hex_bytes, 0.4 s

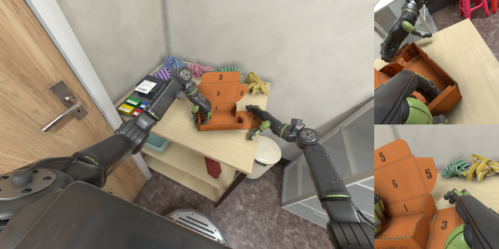R 268 507 417, -85 50 18, 12 -14 98, 96, tips 15 -36 107, 21 129 107, 4 130 108, -13 131 105, -30 123 85. L 58 514 433, -10 98 -14, -98 -7 20, 16, tips 16 -30 125, 24 -61 126, 6 -61 125, -10 -40 65, -21 -39 58. Base. Camera 1334, 0 78 62, 100 0 0

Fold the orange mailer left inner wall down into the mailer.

7F08288048198047F3000800800800800800800800800800800800800800800800800800800800800800DA9800800800800800800800800800800800800800800800800800800
